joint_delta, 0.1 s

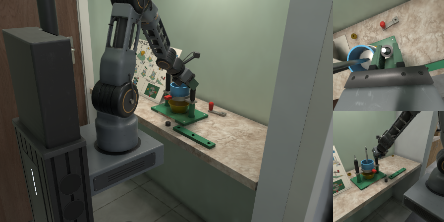R joints -21 12 130 -96 22 -60, 508 95 172, 71 -14 -70, -19 -98 0, 23. Torso joints 460. Base. Camera -402 -776 591, 60 69 -40, 76 -65 2

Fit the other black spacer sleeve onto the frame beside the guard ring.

R502510501481497522516 B500500500
